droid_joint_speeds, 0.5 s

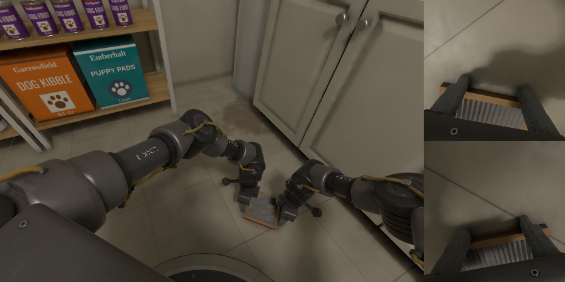R joints 72 0 -127 55 -47 6 61, 550 -81 14, 0 5 -100, -100 -5 0, 69. L joints 73 -1 -127 57 -47 5 68, 543 70 14, 0 -6 -100, 100 5 0, 70. Torso joints 92. Base. Head 25 46. Camera 124 34 789, 63 29 -72, 42 -91 0

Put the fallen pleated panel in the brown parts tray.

[0.09, 0.06, 0.05, 0.16, -0.06, -0.04, 0.05, 0.37, 0.09, 0.05, 0.06, 0.16, -0.07, -0.04, 0.05, 0.37, 0.000, 0.000, 0.000, 0.000, 0.00, 0.00]
